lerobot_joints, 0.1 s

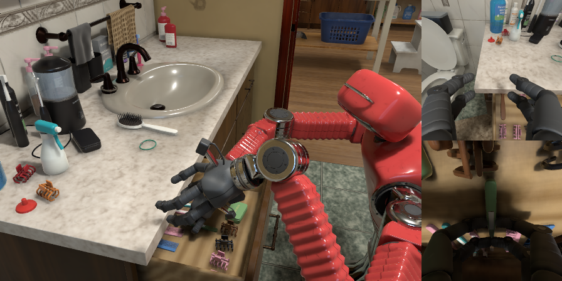R joints 123 -14 -90 63 67 -87 -7, 686 178 628, 45 -4 -89, 9 100 0, 10, tips 18 -13 130, 18 13 130, -18 5 130, -18 -7 130. L joints 118 74 -40 115 -106 88 -56, 629 420 937, 85 0 -53, 0 -100 0, 62, tips 18 39 147, 18 -39 147, -18 -39 147, -18 39 147. Torso joints 51. Camera 413 917 1392, 23 -82 -52, -96 -27 -1
{"right_j1.pos": 123.1, "right_j2.pos": -14.4, "right_j3.pos": -89.9, "right_j4.pos": 63.2, "right_j5.pos": 67.0, "right_j6.pos": -87.5, "right_j7.pos": -6.9, "right_grip.pos": 8, "right_thumb_x.pos": 18.0, "right_thumb_y.pos": -13.3, "right_thumb_z.pos": 130.4, "right_index_x.pos": 18.4, "right_index_y.pos": 13.1, "right_index_z.pos": 129.8, "right_middle_x.pos": -18.4, "right_middle_y.pos": 4.9, "right_middle_z.pos": 130.0, "right_ring_x.pos": -18.4, "right_ring_y.pos": -6.8, "right_ring_z.pos": 130.0, "left_j1.pos": 118.0, "left_j2.pos": 74.3, "left_j3.pos": -40.3, "left_j4.pos": 114.5, "left_j5.pos": -105.6, "left_j6.pos": 88.2, "left_j7.pos": -56.1, "left_grip.pos": 49, "left_thumb_x.pos": 18.4, "left_thumb_y.pos": 39.0, "left_thumb_z.pos": 146.7, "left_index_x.pos": 18.4, "left_index_y.pos": -39.0, "left_index_z.pos": 146.6, "left_middle_x.pos": -18.4, "left_middle_y.pos": -39.0, "left_middle_z.pos": 146.6, "left_ring_x.pos": -18.4, "left_ring_y.pos": 38.9, "left_ring_z.pos": 146.6, "t1.pos": 51.2}

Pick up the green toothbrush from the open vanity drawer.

{"right_j1.pos": 123.7, "right_j2.pos": -14.5, "right_j3.pos": -89.4, "right_j4.pos": 63.1, "right_j5.pos": 67.3, "right_j6.pos": -88.1, "right_j7.pos": -7.2, "right_grip.pos": 0, "right_thumb_x.pos": 18.0, "right_thumb_y.pos": -11.3, "right_thumb_z.pos": 129.4, "right_index_x.pos": 18.4, "right_index_y.pos": 10.1, "right_index_z.pos": 128.8, "right_middle_x.pos": -18.4, "right_middle_y.pos": 1.9, "right_middle_z.pos": 129.0, "right_ring_x.pos": -18.4, "right_ring_y.pos": -4.8, "right_ring_z.pos": 129.0, "left_j1.pos": 118.0, "left_j2.pos": 74.3, "left_j3.pos": -40.3, "left_j4.pos": 114.5, "left_j5.pos": -105.6, "left_j6.pos": 88.2, "left_j7.pos": -56.1, "left_grip.pos": 50, "left_thumb_x.pos": 18.4, "left_thumb_y.pos": 39.4, "left_thumb_z.pos": 147.0, "left_index_x.pos": 18.4, "left_index_y.pos": -39.3, "left_index_z.pos": 146.7, "left_middle_x.pos": -18.4, "left_middle_y.pos": -39.3, "left_middle_z.pos": 146.7, "left_ring_x.pos": -18.4, "left_ring_y.pos": 39.3, "left_ring_z.pos": 146.7, "t1.pos": 51.2}
